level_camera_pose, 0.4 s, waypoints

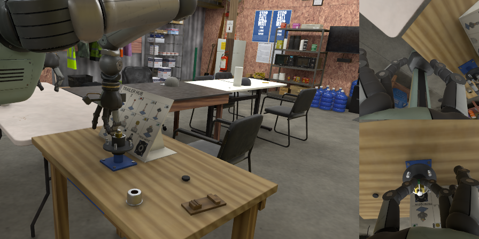R -226 323 954, -1 100 0, -68 -1 74, 3, tips 0 -12 144, 23 78 145, 0 9 146, -23 77 145. L -539 224 1183, -1 100 -1, 99 0 -11, 47, tips 0 33 145, 23 -102 129, 0 -32 147, -23 -102 129. Base. Camera 459, 2 27 96, 100 -6 0
R444581488499600500432499574003t500500500i500500500m500500500r500500500 L365556546499600499599500489047t500500500i500500500m500500500r500500500 B500500500

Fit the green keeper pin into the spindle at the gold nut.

R444580489499600500432499574000t500512495m500482491 L365556546499600499599501489048
